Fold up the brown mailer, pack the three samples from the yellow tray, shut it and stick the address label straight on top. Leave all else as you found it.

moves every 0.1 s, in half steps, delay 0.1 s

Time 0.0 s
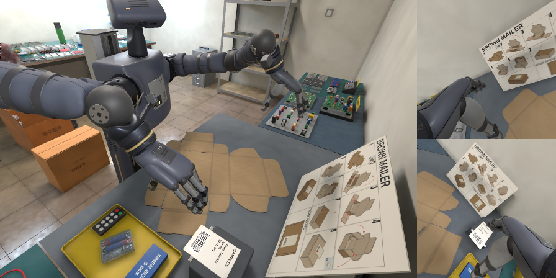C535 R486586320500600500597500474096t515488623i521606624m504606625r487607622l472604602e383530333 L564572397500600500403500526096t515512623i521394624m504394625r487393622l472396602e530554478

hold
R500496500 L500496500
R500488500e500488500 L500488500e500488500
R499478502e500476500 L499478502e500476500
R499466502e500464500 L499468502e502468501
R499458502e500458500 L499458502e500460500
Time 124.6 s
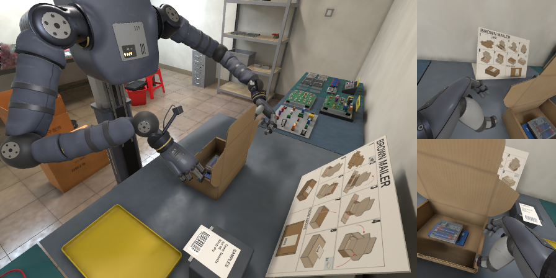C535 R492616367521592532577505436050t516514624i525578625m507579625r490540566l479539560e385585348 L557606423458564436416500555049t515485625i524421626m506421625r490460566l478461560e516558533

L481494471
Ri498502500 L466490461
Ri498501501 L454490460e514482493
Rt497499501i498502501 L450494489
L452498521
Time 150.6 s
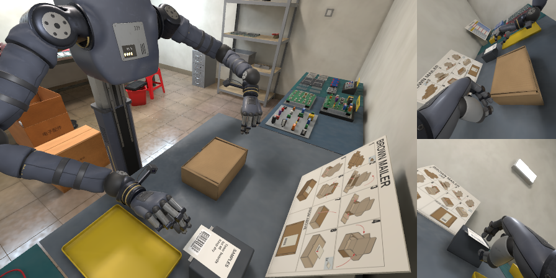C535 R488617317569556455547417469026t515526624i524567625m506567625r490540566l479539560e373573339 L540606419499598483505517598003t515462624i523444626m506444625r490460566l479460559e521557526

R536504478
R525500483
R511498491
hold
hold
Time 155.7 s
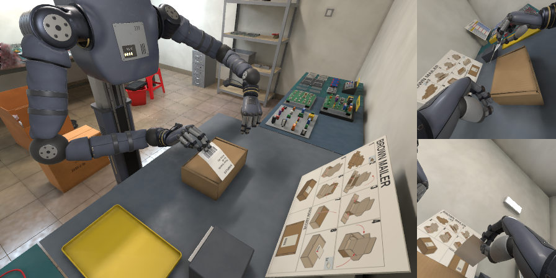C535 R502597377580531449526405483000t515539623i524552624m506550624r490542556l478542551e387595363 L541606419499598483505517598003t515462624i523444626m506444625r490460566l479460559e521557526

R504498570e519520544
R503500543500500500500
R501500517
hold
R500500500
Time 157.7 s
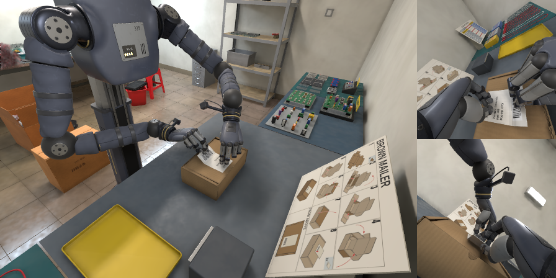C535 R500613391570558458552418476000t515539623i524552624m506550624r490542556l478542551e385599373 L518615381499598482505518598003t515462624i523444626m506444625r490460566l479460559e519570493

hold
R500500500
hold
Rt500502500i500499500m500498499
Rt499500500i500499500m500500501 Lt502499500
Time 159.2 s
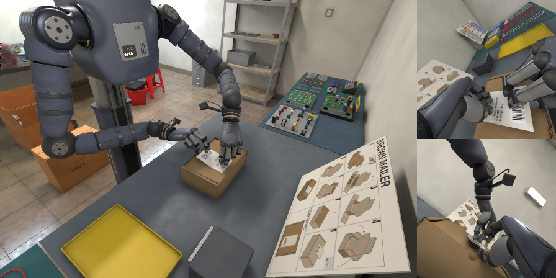C535 R500613391570557458552418476020t516528624i524562625m506562625r490540562l479538557e385599373 L518615381500598482505518598003t515462624i523444626m506444625r490460566l479460559e519571492

Rr500500502 Lt502498500
Rt500498501r500500502l500500501
Rl500500501
Rt500499501r500500501l500500501
hold
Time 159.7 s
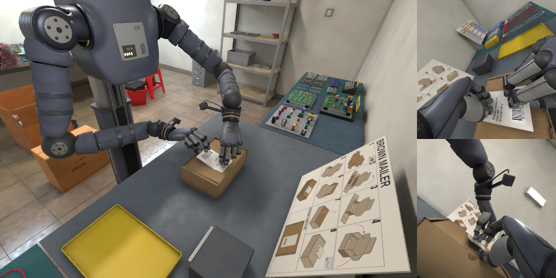C535 R500613392570557458552418476021t515527624i524563625m506562625r490540565l479539559e385599373 L518615381500598482505518598003t515462625i523444626m506444625r490460566l479460559e519571492

Lt503498500
Rt500499500
R498498499504500505500
R492494504511500517500 Lt503499499
R483492511513498523500t500501500
R475492517515494522500t500504500e484496495
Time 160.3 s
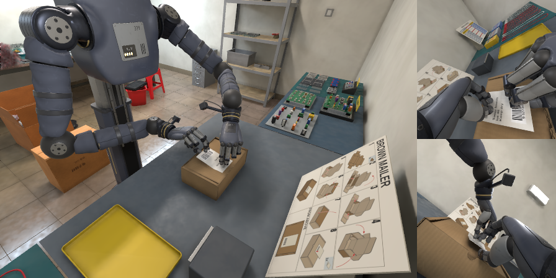C535 R499613392567563460557422473021t515527625i524563625m506562625r490540565l479539559e384599374 L518615381500598482505518598003t515462625i523444626m506444625r490460566l479460559e519571492

R463494505513490520500e475488472
R454490482511484519500
R448484456510482518500
R445480438510482518500
R444478429511482517500e447418398
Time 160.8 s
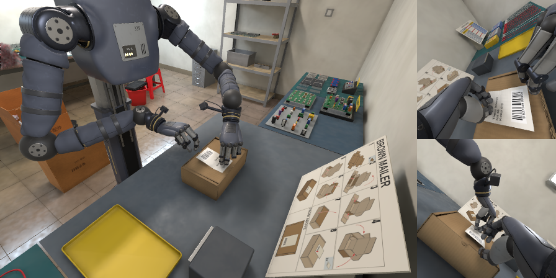C535 R488610391556579475574439473017t515530625i524563625m506562625r490540566l479539559e375593363 L518615381500598482505518598003t515462624i523444626m506444625r490460566l479460559e519571492

R445478428509484515500e447400398
R452482435507486514500 L492508504
R464486450507488512500 L481506511t502498500
R477490470504494508500 L473504518
L470502523t501502501
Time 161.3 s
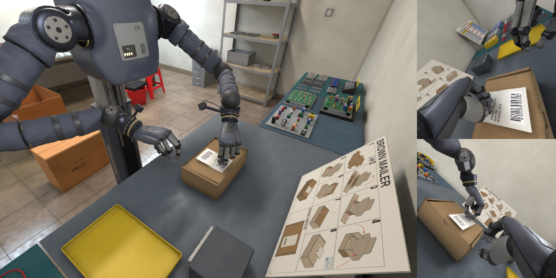C535 R473605374547588489585452480017t515531625i524563625m506562625r490540566l479539559e362569340 L516615382499598483505517598000t516459623i523444626m506444625r490460566l479460559e519571493

L467502524
L466502523t500503501
L467504521t500503501
L467504521t500504501
L466502523
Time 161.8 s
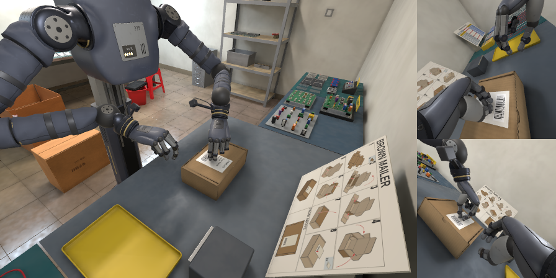C535 R472605372546588490586453480017t515531625i524563625m506562625r490540566l479539559e361567338 L507616388500598482505518598000t516460624i523444626m506444625r490460566l479460559e516574499

R500500500 L467504524t500505502
L476504518e497502515
L487504508t500504501
Lt500504501
hold
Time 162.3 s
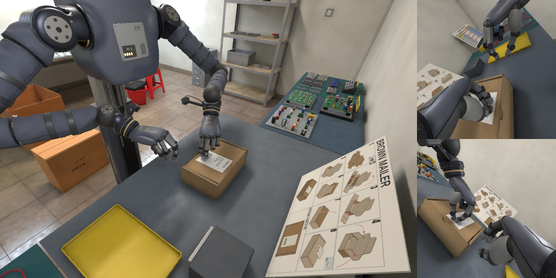C535 R472605373546588490586453480017t515531625i524563625m506562625r490540566l479539559e361567338 L500616392500598482505518598002t515461625i523444626m506444625r490460566l479460559e515575503

Lt500504501
R498496492499498504500t500492500i500508500m500509500 L500494500t500513500i500492499m500492500
R494490480501494510500t500484500i500517500m500517500 L502478501t501524500i500485500m500484500
R492482466502490518500t500477500i500523500m500523500 L510460514500496500500t501528498i500483500m500480500
R489476452503488524500t500474500i500526500m500525500 L520450539500490500500t500524499i500476500m500477500
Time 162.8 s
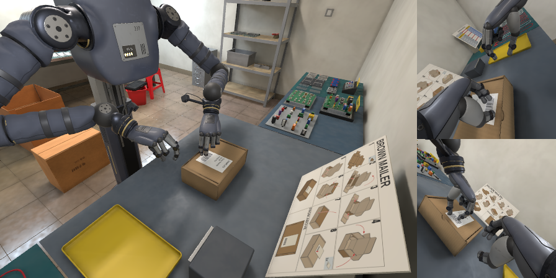C535 R471603369541591491589458483040t515520625i524575626m506575625r490540566l479539559e361563336 L501612393499598483504517598029t515478625i523434626m507433625r490460566l479460559e516575503

R484470444503486528500t500476500i500522500m500526500 L529454565502482501500t499521500i500472500m500474500
R483468443503486531500t500480498i500515500m500519500 L538466585502476501500t500520500i500474500m500472500
R484470451506486528500 L542476592502474501500t500516499i500483499m500480500
R488478463506490520500i500505499 L542478592502474501500i500491498
R494486477504494512500 L542478592503474499500
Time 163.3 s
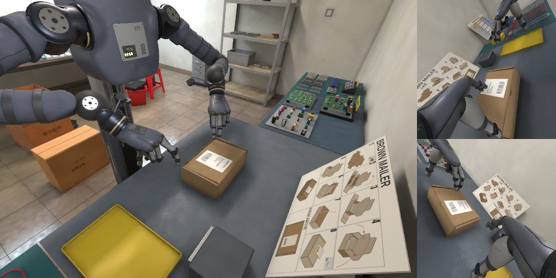C535 R467596355518598498598482494096t515488623i524603625m506605626r490540566l479539559e361541326 L510602413502599484484516597096t515511624i524398626m507395626r490460566l479460559e516568522

R497494491501498506500 L542478592503474499500i500496499
R498500499 L542478592502474501500
L542478592502474501500
L537480582503478499500
L529486562503484499500i500499500
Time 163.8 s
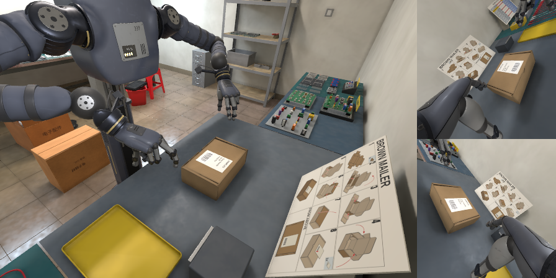C535 R466595353514599499599486495096t515488623i524605625m506606626r490540566l479539559e361538325 L522596439506599486461515591096t515512623i524395624m507394626r490460566l479460559e510551546

R500500500 L518492538502490501500
L507496514
hold
hold
hold
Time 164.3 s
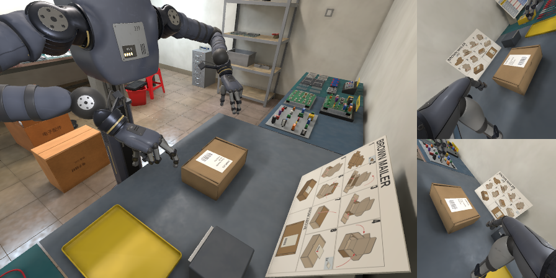C535 R466595353514599499599486495096t515488623i524605625m506606626r490540566l479539559e361538325 L525594446506599487455514588096t515512623i523396625m507394626r490460566l479460559e507541554

L500500500500498500500
hold
L500500500
hold
hold
hold
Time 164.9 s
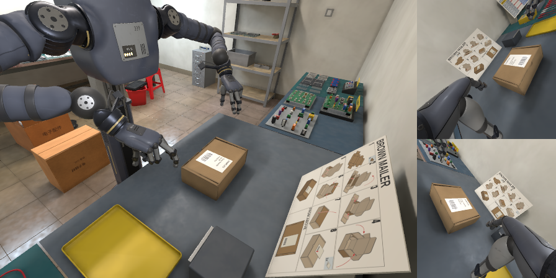C535 R466595353514599499599486495096t515488623i524605625m506606626r490540566l479539559e361538325 L525594446506599487455514588096t515512623i523396625m507394626r490460566l479460559e507541554

hold
hold
hold
hold
hold
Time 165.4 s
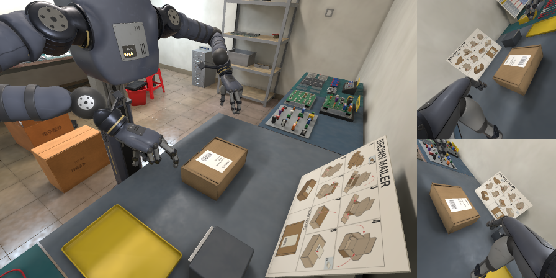C535 R466595353514599499599486495096t515488623i524605625m506606626r490540566l479539559e361538325 L525595446506599487454514588096t515512623i523396625m507394626r490460566l479460559e507541554

done
